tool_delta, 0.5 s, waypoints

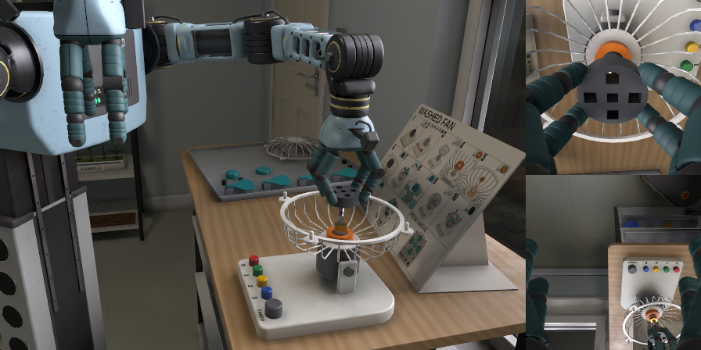R -174 112 485, 0 100 0, -25 0 97, 112, tips 19 -66 131, 19 66 131, -19 66 131, -19 -66 131. L 137 285 700, 0 100 2, -98 1 -21, 36, tips 19 25 130, 19 -27 131, -19 -27 131, -19 26 131. Base. Camera 483, 0 34 94, 100 -1 0

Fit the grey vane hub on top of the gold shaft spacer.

R500500500500500500500i500500500 L498500504500500499486t499473489i502543476m502543476r502458477
